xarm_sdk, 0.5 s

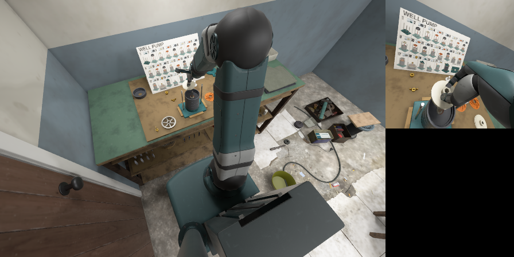R 589 -97 224, 14 22 -97, 85 -53 0, 7, tips 15 30 124, 15 60 125, 6 45 65. Base. Head -24 60. Camera 1 145 797, 46 -21 -86, -41 -91 0
arm.set_servo_cartesian([589.2, -97.0, 224.3, 179.9, -15.1, 57.7])
arm.set_gripper_position(65)
arm.move_thumb(14.7, 30.4, 124.4)
arm.move_index(15.5, 60.5, 125.5)
arm.move_middle(6.4, 44.9, 65.3)
base.move(0.0, 0.0, 0.0)
head.move(-24.4, 59.7)

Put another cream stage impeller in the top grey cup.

arm.set_servo_cartesian([567.7, -107.1, 222.6, 179.9, -15.1, 56.2])
arm.set_gripper_position(0)
arm.move_thumb(15.7, 34.4, 123.6)
arm.move_index(16.5, 56.5, 124.5)
arm.move_middle(6.4, 44.0, 66.3)
base.move(0.1, 0.0, 0.0)
